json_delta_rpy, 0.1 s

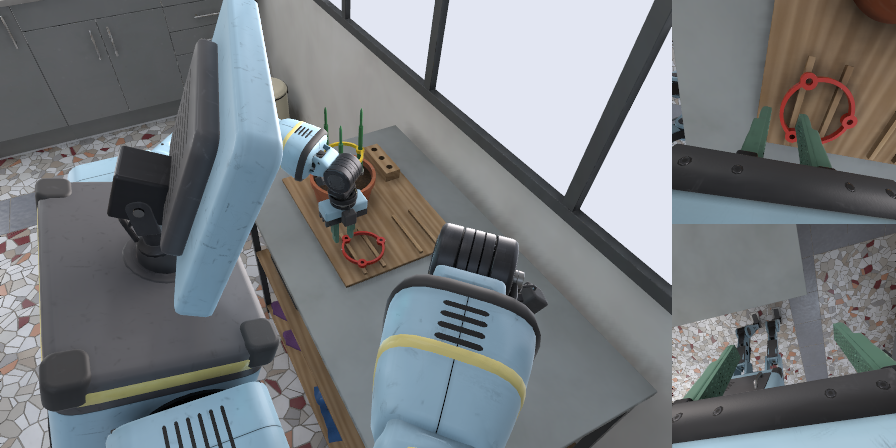R 346 -261 435, 0 0 -100, 0 -100 0, 110. L 473 286 91, 0 0 -100, 100 0 0, 30. Base. Camera 119 -459 986, 28 63 -72, 91 -42 -1

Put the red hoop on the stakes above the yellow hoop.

{"left": {"position": {"x": 0.0, "y": -0.3, "z": -1.0}}}
